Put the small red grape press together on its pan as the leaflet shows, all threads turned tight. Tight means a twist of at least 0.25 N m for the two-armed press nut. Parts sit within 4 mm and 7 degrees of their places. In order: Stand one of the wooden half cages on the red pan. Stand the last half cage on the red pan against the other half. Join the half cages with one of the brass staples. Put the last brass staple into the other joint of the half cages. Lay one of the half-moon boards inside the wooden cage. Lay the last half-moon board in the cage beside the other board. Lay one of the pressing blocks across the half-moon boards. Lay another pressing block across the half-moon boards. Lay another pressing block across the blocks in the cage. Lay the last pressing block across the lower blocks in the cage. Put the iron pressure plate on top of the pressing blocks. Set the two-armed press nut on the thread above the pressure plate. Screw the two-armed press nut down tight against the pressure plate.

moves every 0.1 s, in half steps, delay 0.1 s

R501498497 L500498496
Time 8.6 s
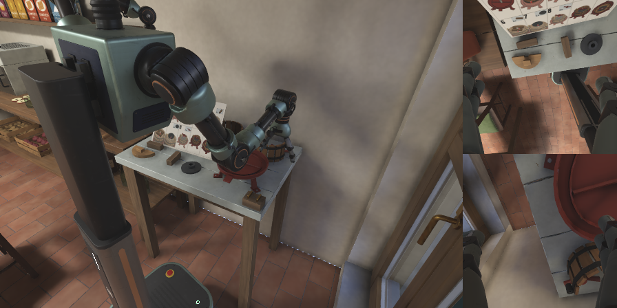C532 R551642478500600500425500566126t500425646i512574647m488574647e501609422 L411579553500600500575500434126t500575645i512426647m488426647e345492519

R501492497 L498492497
R499478498e501480502 L498478497e504478500
R498462497e501462502 L499462498e506460501
R498454497e501454502 L500452496e507450500
R500456496e501456502 L498454494e506452498
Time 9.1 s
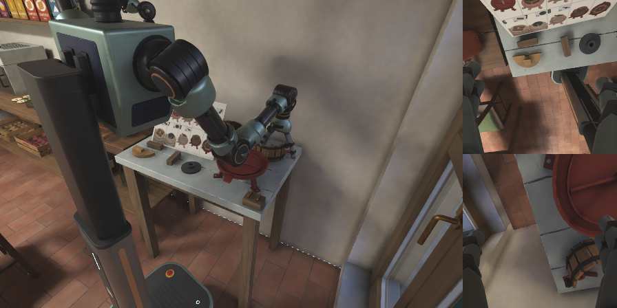C532 R551636478500600500425500566126t500425646i512574647m488574647e501605422 L411574553500600500575500434126t500575645i512426647m488426647e345488519

R501462497e500458500 L500460496e504458502
R501476497e500470500 L499476498e505472504
L499492498
hold
hold
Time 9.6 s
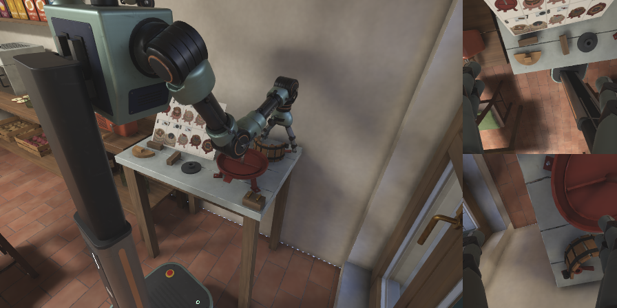C532 R551630478500600500425500566126t500425646i512574647m488574647e501597422 L411568553500600500575500434126t500575645i512426647m488426647e345480519

hold
hold
hold
L505500492500498496500
L513506491496494491500
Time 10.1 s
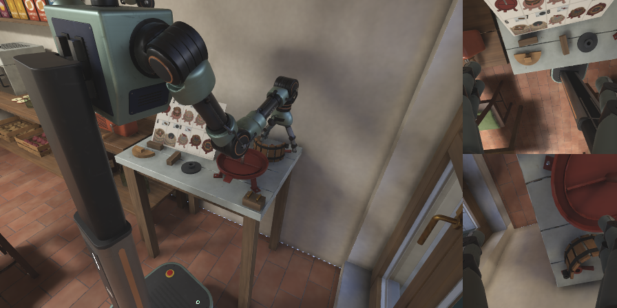C532 R551630478500600500425500566126t500425646i512574647m488574647e501597422 L411567553500600500575500434126t500575645i512426647m488426647e345480519

L521510489493492485500
L531514485490488480500
L543516482487484473500
L551516479485480469500
L558516475481474463500
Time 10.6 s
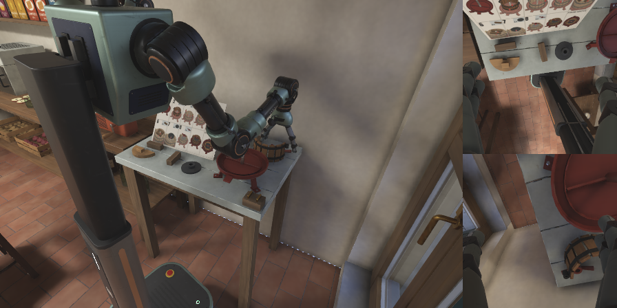C532 R551630478500600500425500566126t500425646i512574647m488574647e501597422 L420571550519598492580480443126t500575645i512426647m488426647e342485522

L563512476477470460500
L569504477472466456500
L572498479468462454500
L574490481464458452500
L569482489460456452500
